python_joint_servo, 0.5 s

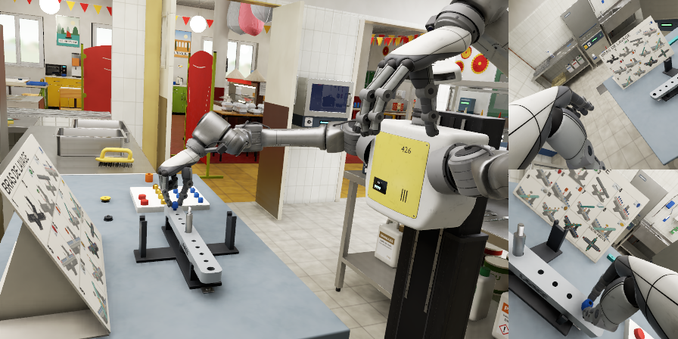R joints 69 51 -59 104 52 -77 60, 735 -161 81, 0 0 -100, 99 11 0, 4, tips 16 35 134, 17 62 135, 7 49 68, -12 47 60. L joints 66 87 -14 111 91 -104 40, 539 439 386, 0 0 -100, -100 0 0, 104, tips 9 10 133, 25 -112 135, 7 -113 135, -11 -113 131. Torso joints 643. Base. Camera 964 911 440, -39 -89 -23, -92 38 9
right.servo_j([1.198, 0.884, -1.024, 1.812, 0.914, -1.347, 1.053])
right.gripper.move(0.004)
right.move_thumb(0.016, 0.035, 0.134)
right.move_index(0.017, 0.062, 0.135)
right.move_middle(0.007, 0.049, 0.068)
right.move_ring(-0.012, 0.047, 0.060)
left.servo_j([1.153, 1.523, -0.237, 1.930, 1.585, -1.814, 0.697])
left.gripper.move(0.104)
left.move_thumb(0.009, 0.010, 0.133)
left.move_index(0.025, -0.112, 0.135)
left.move_middle(0.007, -0.113, 0.135)
left.move_ring(-0.011, -0.113, 0.131)
torso.move(0.643)
base.move(0.000, 0.000, 0.000)

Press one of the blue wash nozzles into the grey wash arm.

right.servo_j([1.196, 0.883, -1.025, 1.811, 0.910, -1.344, 1.054])
right.gripper.move(0.000)
right.move_thumb(0.016, 0.057, 0.126)
right.move_index(0.021, 0.041, 0.126)
right.move_middle(0.007, 0.049, 0.067)
